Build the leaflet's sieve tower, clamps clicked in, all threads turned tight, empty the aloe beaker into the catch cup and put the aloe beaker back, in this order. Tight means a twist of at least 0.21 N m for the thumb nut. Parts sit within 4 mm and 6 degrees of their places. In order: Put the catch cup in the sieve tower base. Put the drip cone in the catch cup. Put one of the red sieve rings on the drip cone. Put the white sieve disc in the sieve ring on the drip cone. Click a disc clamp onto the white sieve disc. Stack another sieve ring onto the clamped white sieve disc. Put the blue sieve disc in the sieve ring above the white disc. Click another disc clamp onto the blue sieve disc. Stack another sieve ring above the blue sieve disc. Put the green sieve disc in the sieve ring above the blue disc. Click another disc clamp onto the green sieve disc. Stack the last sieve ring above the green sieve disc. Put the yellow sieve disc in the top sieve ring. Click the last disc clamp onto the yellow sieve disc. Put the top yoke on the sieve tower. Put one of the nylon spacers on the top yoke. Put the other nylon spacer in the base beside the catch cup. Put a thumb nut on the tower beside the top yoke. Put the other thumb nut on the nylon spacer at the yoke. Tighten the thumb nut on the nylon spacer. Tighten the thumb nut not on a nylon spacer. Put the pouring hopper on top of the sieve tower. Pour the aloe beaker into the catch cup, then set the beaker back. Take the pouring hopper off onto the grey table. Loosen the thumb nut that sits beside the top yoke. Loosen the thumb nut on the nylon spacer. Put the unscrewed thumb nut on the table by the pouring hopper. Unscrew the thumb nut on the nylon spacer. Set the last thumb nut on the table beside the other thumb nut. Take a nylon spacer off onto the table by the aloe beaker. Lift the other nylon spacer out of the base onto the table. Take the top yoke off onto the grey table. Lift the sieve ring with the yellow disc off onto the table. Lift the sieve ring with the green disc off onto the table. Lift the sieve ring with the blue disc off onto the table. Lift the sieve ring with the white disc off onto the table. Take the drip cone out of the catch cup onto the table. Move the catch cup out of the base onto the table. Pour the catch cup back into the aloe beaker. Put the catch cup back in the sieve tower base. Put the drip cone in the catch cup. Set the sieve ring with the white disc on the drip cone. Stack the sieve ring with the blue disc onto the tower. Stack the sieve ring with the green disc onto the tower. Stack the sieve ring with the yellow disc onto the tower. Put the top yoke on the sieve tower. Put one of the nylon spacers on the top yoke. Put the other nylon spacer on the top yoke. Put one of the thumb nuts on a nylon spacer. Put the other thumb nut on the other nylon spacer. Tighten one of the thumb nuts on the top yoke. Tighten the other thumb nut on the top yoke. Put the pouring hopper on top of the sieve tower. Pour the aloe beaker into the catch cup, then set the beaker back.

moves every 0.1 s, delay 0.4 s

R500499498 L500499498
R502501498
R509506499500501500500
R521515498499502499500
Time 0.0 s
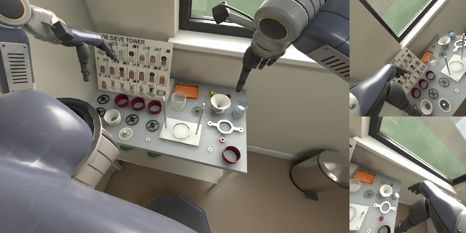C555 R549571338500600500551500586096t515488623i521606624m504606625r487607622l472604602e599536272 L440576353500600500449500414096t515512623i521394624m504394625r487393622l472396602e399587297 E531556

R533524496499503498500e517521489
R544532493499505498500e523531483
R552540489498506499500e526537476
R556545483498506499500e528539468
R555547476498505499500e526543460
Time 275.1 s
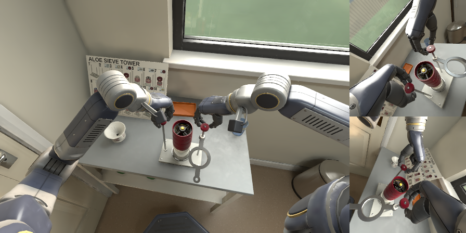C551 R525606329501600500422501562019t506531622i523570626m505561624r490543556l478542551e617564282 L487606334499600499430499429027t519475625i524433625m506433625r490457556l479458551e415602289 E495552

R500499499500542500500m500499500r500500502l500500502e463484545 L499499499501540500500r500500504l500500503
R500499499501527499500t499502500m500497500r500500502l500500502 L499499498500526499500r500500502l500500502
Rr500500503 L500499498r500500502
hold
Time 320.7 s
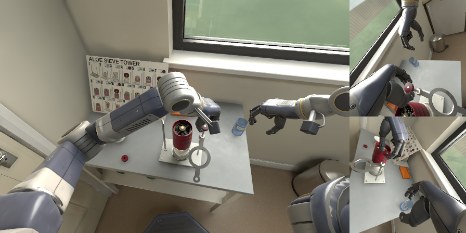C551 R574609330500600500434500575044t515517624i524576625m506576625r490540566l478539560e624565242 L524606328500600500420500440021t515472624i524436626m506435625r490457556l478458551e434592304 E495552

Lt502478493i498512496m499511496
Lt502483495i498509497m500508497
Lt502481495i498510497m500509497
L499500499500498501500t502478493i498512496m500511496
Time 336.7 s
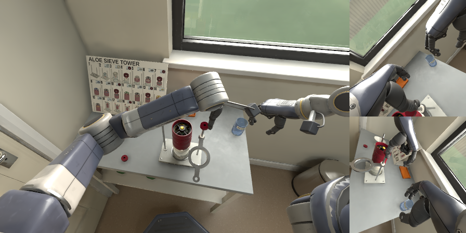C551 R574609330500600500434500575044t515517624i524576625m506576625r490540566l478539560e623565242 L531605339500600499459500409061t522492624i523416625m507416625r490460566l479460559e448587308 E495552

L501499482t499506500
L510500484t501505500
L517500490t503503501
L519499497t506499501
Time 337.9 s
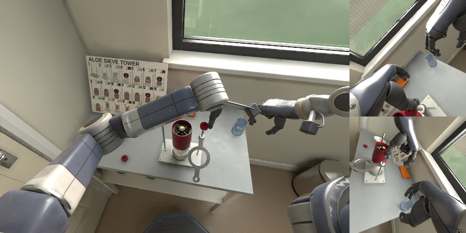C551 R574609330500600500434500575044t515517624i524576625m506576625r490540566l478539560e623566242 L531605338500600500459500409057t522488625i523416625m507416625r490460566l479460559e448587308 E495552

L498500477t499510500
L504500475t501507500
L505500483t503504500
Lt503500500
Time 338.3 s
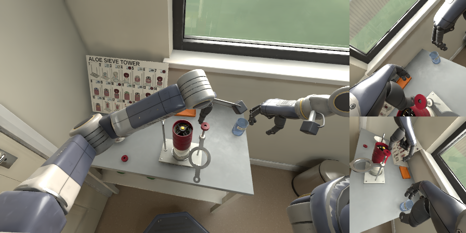C551 R574609330500600500434500575044t515517624i524576625m506576625r490540566l478539560e624565241 L524605338501600500459500409054t512485624i523416625m507416625r490460566l479460559e443588307 E495552

Lt503498500
hold
L498499499t501498500
hold
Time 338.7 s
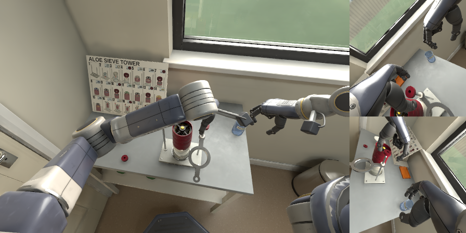C551 R574609330500600500434500575044t515517624i524576625m506576625r490540566l478539560e623565242 L525605331500600500459500409063t513494624i523416625m507416625r490460566l479460559e443590307 E495552

L499499498500504500500
L498498497500509500500
L497498496500513500500
L497498496500515500500
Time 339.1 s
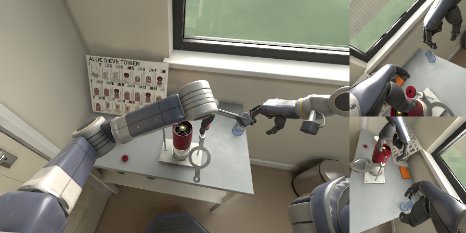C551 R574609330500600500434500575044t515517624i524576625m506576625r490540566l478539560e624565242 L525605331500600500459500409060t515491624i523416625m507416625r490460566l479460559e444590306 E495552

L498498495500515500500
L498498495500515500500
L497498495500515500500e489499499
L497498496500514499500e490499499
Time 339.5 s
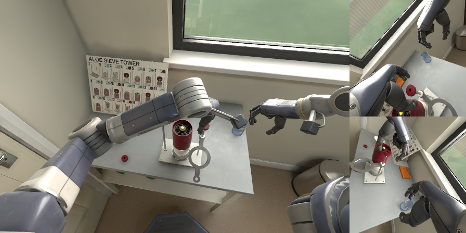C551 R574609330500600500434500575044t515517624i524576625m506576625r490540566l478539560e624565242 L525605330500600500446500416060t515491624i523416625m507416625r490460566l479460559e441590306 E495552

L498498497500510499500e494500499
hold
hold
hold
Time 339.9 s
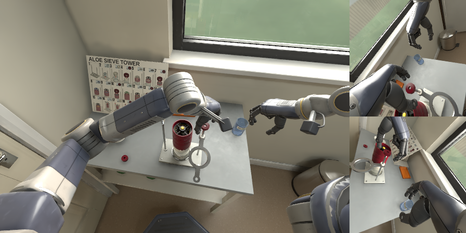C551 R574609330500600500434500575044t515517624i524576625m506576625r490540566l478539560e624566242 L524604329500600500428500431060t515491624i523416625m507416625r490460566l479460559e437591305 E495552

L499501498t500491500i500509500m500508500
Lt500488500i500513500m500512500
Lt500488500i500512500m500512500
Lt500490500i500511500m500512500
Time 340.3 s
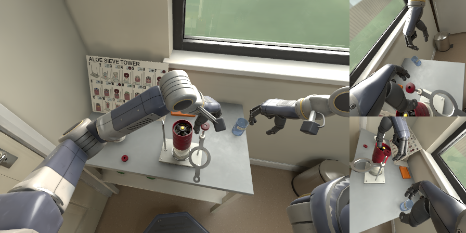C551 R574609330500600500434500575044t515517624i524576625m506576625r490540566l478539560e624566242 L524604328500600500424500435060t515491624i523416625m507416625r490460566l479460559e435591305 E495552

Lt500491500i500510500m500511500
Lt500491500i500504500m500505500
Lt500497500i500504500m500505500
Lt500500499i500501500m500502499
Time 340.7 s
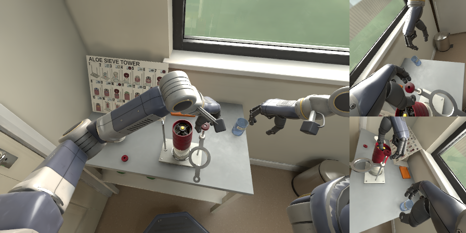C551 R574609330500600500434500575044t515517624i524576625m506576625r490540566l478539560e624566242 L524604328500600499424500435037t515480624i524428625m507428625r490460566l479460559e435591305 E495552

Lt500496498i500503499m500504498r500500499l500500499
L499500499t501491498i499505499m499506498r500500497l500500497
Li499504499
Lr500500497
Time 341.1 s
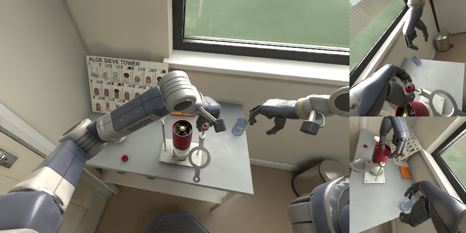C551 R574609330500600500434500575044t515517624i524576625m506576625r490540566l478539560e624566242 L524604328500600499424500435025t515474625i524434625m507434626r490460566l479460559e435591305 E495552

Lt501491498i499504499m500505498r500500497l501499498
L499499499500499500500i500505499l501499498
L499499499500492500500t500491498r500500497l501499498
L499499499500485500500r500500497l500500498
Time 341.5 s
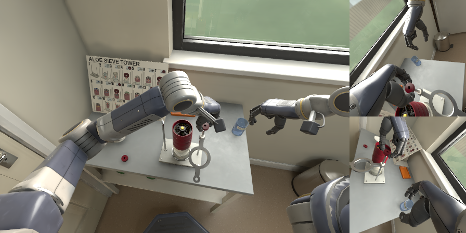C551 R574609330500600500434500575044t515517624i524576625m506576625r490540566l478539560e624565242 L524604328500600499424500435023t515473624i523435625m506435626r490460563l479460557e435591305 E495552

L499499498500482500500t500490498m500506498l500500498
L499498499501482500500r500499497l500500498
L499497499501482500500l500499498
L499497499500483500500
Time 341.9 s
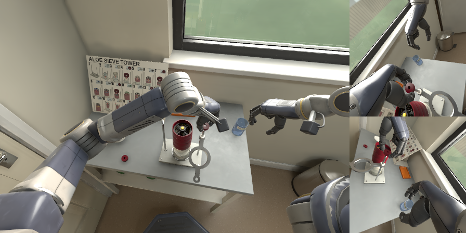C551 R574609330500600500434500575044t515517624i524576625m506576625r490540566l478539560e624565242 L524604328500600499430500429023t515473624i524435625m506435625r490460560l479459554e436591305 E495552

L499497499500489500500e508494504
Lr499499499
hold
hold
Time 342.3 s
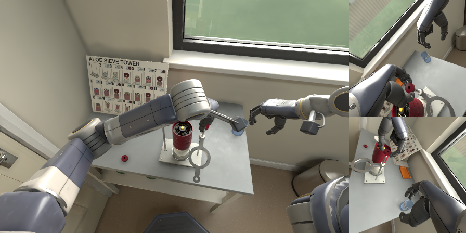C551 R574609330500600500434500575044t515517624i524576625m506576625r490540566l478539560e624565242 L524604328501600500451500413023t515473624i524436625m506436625r490459557l479459552e441590306 E495552

Lr500498499
L499500498
hold
hold
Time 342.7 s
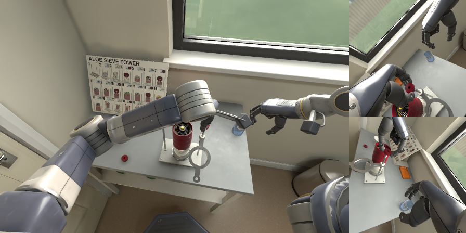C551 R574608330500600500434500575044t515517624i524576625m506576625r490540566l478539560e624565242 L524603328501600500457500410023t515473624i524436625m506436625r490459556l478458551e443589307 E495552

hold
Rt500497501i499505501m500496499
Rt500488502i497514502m499481488
Rt501478500i495523500m499473471
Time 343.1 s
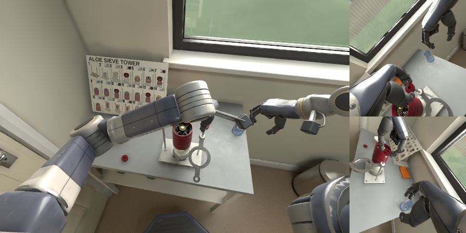C551 R574608330500600500434500575044t515517624i524576625m506576625r490540566l478539560e624565242 L524603328501600500457500410023t515473624i524436625m506436625r490457556l478458551e443589307 E495552

Rt500475498i494524497m500473457
Rt500482497i494516496m501486463
Rt500490498m501495482
Rm500498493
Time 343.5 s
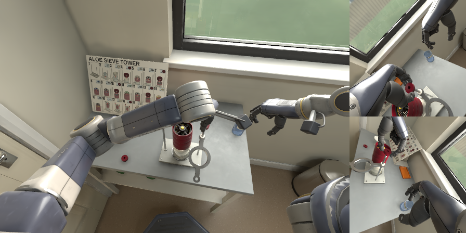C551 R574608330500600500434500575050t515510626i522586627m506564618r490540566l478539560e624565242 L524603328501600500457500410023t515473624i524436625m506436625r490457556l478458551e443589307 E495552

Rm500500497 Li499505498
hold
Rm500501498
hold
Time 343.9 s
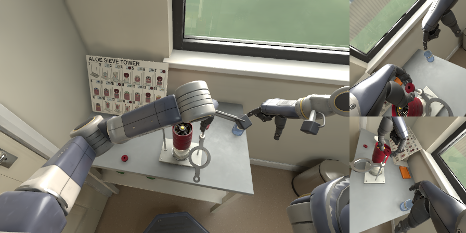C551 R574608330500600500434500575071t515488623i515605623m506543578r490540566l478539560e624565242 L524603328500600500457500410023t515473624i524436625m506436625r490457556l478458551e443589307 E495552

hold
hold
hold
hold
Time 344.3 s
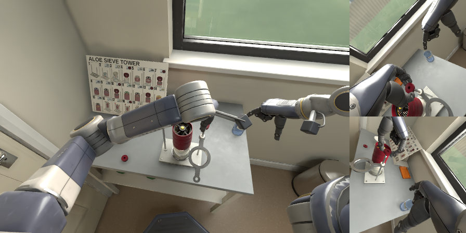C551 R574608330500600500434500575072t515488623i515606623m506544575r490540566l478539560e624565242 L524603328500600500457500410023t515473624i524436625m506436625r490457556l478458551e443589307 E495552

hold
hold
hold
hold
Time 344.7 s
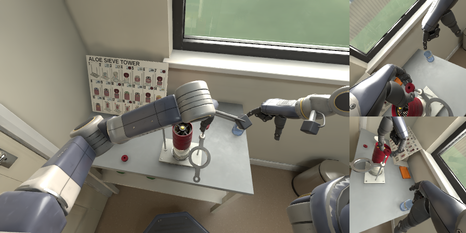C551 R574608330500600500434500575072t515488623i515606623m506544574r490540566l478539560e624565242 L524603328500600500457500410023t515473624i524436625m506436625r490457556l478458551e443589307 E495552

hold
hold
hold
hold
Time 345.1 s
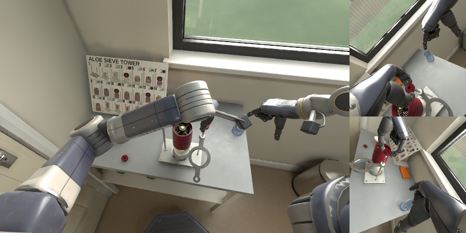C551 R574608330500600500434500575072t515488623i515606623m506544574r490540566l478539560e624565242 L524603328500600500457500410023t515473624i524436625m506436625r490457556l478458551e443589307 E495552

hold
hold
hold
hold
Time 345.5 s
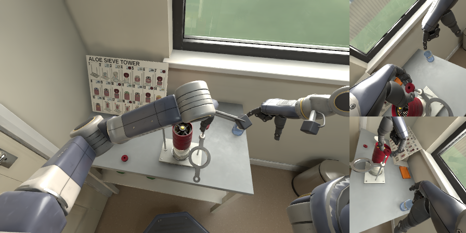C551 R574608330500600500434500575072t515488623i515606623m506544574r490540566l478539560e624565242 L524603328500600500457500410023t515473624i524436625m506436625r490457556l478458551e443589307 E495552

hold
hold
R495500499500503501500t500507501i500485502 L499497499
R489501498499506503500t500512502i500481497 L499495499
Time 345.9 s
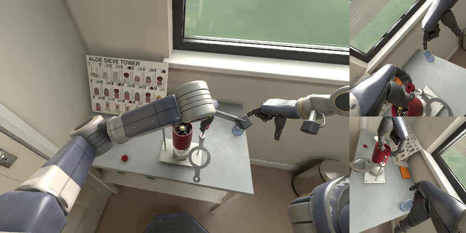C551 R574608330500600500434500575072t515488623i515606623m506544574r490540566l478539560e624565242 L524603328500600500457500410023t515473624i524436625m506436625r490457556l478458551e443589307 E495552

R482502498499509507500t500512501i500483495 L499493499
R476504498498512509500t500511498i500486484 L499491499
R473505498497514510500t500510492i501489486e500503502 L497487498
R472505498497515511500t500512486i501490490 L494484497500501500500
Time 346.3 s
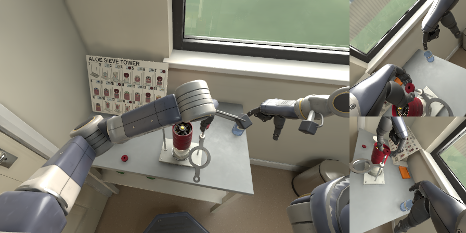C551 R573609330499600499437500577064t515491624i515598625m506544574r490540566l478539560e624565242 L524602328500600500457500410023t515473624i524436625m506436625r490457556l478458551e443589307 E495552

R472504497498515511500t501511485i502491497 L482490495
R473504497498515510500t501512489i501496500 L469499491500502500500
R473504497497515510500t501512494i500496500 L457508488500503500500
R473505497497514510500t499501499i500498499m500500499l500500499 L450514487500503500500e455522480
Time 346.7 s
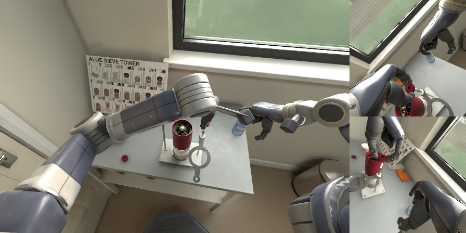C551 R562611330485599497453495588038t515507620i516577609m506544574r490540566l478539560e623568242 L523598328500600500457500410023t515474624i524436625m506436625r490457556l478458551e443587308 E495552

R474505497497514510500t500500499i500498500m501500500l501500500 L449518487500503500500e452524472
R475505497497514510500t500501500i500499500m501500500 L450520487499504501500t501489497m500505498e454526464
R474505497497514510500t501504499m500500501 L452521488499504501500e458527457
R473505497498514510500 L453521490500503500500e462526451
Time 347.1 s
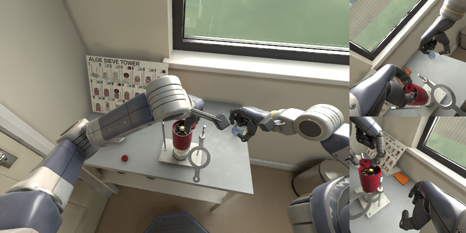C551 R550613329469595498474493596021t516521607i517571608m506544574r490540566l478539560e623572243 L509599324501600500454500411023t515474624i524436625m506436625r490457556l478458551e434591305 E495552

R473505497498515510500i500498499m499500500 L455521492500503500500e468524447
R475505497497514510500t500503499i500496498m500500497r500500498l500500498 L458521494500503500500e475521444
R480503498498511508500t500500499i500499500m500500499r499500500l499500500 L460522497500503500500
R487502498499507505500t500500501i500502501m500500501r500500501 L461523499500502501500
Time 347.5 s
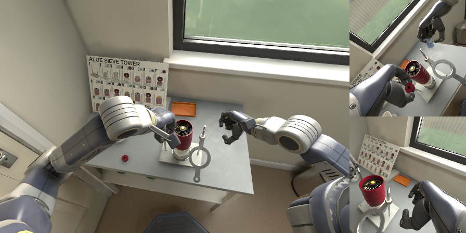C551 R539616328455589502496496600019t516522607i517569608m507544574r490540566l479539560e620582246 L488608319500600500449500414023t515473624i524436625m506436625r490457556l478458551e414602289 E495552

R494501499499504502500t500500501m500500502r500500501l500500501 L461524500500502501500
Rm500500501 L461526502500503501500
R500500499500500500500 L460529504500503500500e498505455
L458531505500503500500
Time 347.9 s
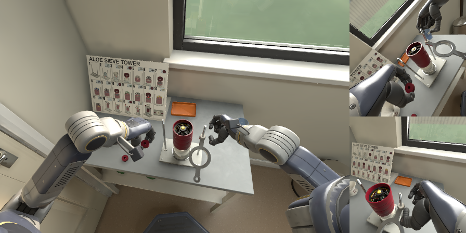C551 R529617328445583509515499599016t517524606i517567607m506543573r490540565l479539559e612597248 L470618317501600500445500416023t515473624i524436625m506436625r490457556l478458551e403612265 E495552

L457533506500503500500
L458534507500503501500
L459535508500503501500
L459535509500504500500
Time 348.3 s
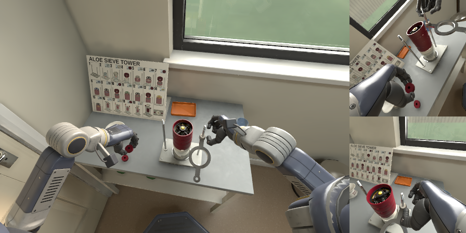C551 R528617328444582509517500599017t517525607i517570608m506543574r490540566l479539560e610600248 L453630319501600500442500419023t515473624i524436625m506436625r490457556l478458551e402616243 E495552

L460534509
L464531508
L473524506501501501500
R501499499 L483515503
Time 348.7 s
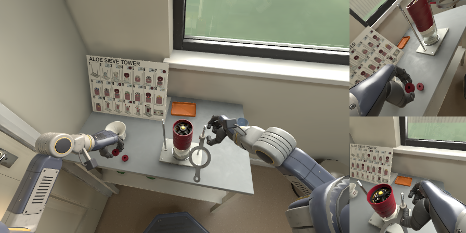C551 R528617328444582509517500599017t517525607i517570608m506543574r490540566l479539560e610600248 L435645322500600499438500422023t515473624i524436625m506436625r490457556l478458551e403616232 E495552

L492506501
L498501500
hold
hold
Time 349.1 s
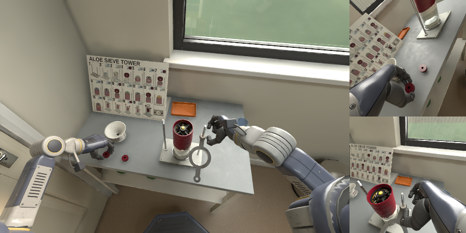C551 R528617328444582509517500599017t517525607i517570608m506543574r490540566l479539560e611600248 L421658325500600500436500423023t515473624i524436625m506436625r490457556l478458551e402615231 E495552

hold
hold
hold
L502500499
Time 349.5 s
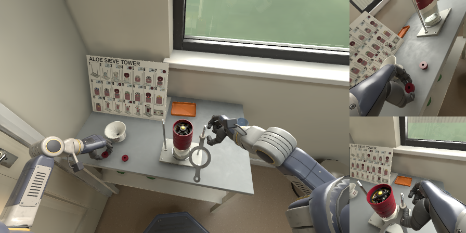C551 R528617328444582509517500599017t517525607i517570608m506543574r490540566l479539560e610600248 L420659326500600500436500423023t515473624i524436625m506436625r490457556l478458551e401615231 E495552

hold
hold
hold
R499503499506500499500e498501490 L500504499
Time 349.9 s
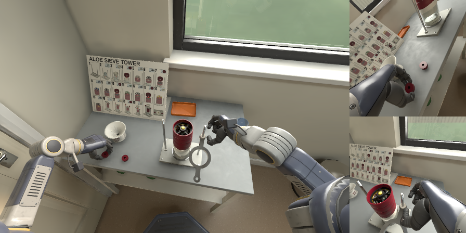C551 R528617328444582509517500599017t517525607i517570608m506543574r490540566l479539560e611600248 L420659326500600500436500423023t515473624i524436625m506436625r490457556l478458551e401615231 E495552

R497506498512500498500e497501481 L500509499
R496506497515500497500e497501478 L500510499
R496506498515500497500e496501478 L500509499
R495507499514500498500e494502481
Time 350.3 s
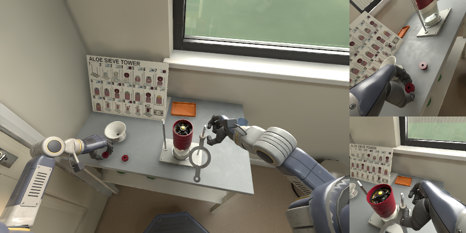C551 R528617328444582510517499599017t517525607i517570608m506543574r490540566l479539560e610600248 L420659326500600500436500423023t515473624i524436625m506436625r490457556l478458551e402615231 E495552

R494508500512500498500e494504486
R494509501507500499500e495505496
R494508502e497505504
R496505502
